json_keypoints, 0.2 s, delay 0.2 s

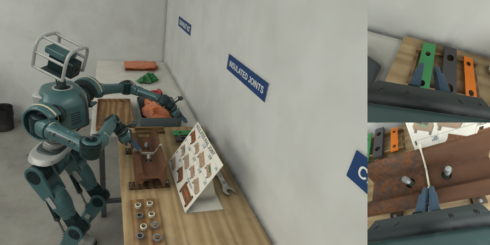R 431 29 137, 59 27 -76, 41 -91 0, 5. L 599 488 119, 65 30 -69, 43 -90 2, 26. Base. Camera 890 -1324 1018, -15 88 -45, 97 21 9
{"right": {"points": [360.7, -3.2, 229.3, 426.0, 40.0, 137.5, 436.2, 17.5, 137.5]}, "left": {"points": [520.2, 452.4, 202.8, 608.5, 467.9, 119.8, 588.9, 509.0, 119.1]}, "base": [0.0, 0.0, 0.000]}

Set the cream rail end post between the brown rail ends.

{"right": {"points": [367.4, 0.0, 225.5, 425.5, 48.4, 130.3, 441.9, 12.2, 130.2]}, "left": {"points": [520.0, 452.6, 202.7, 608.5, 467.8, 119.8, 588.9, 508.9, 119.0]}, "base": [0.1, 0.1, 0.000]}
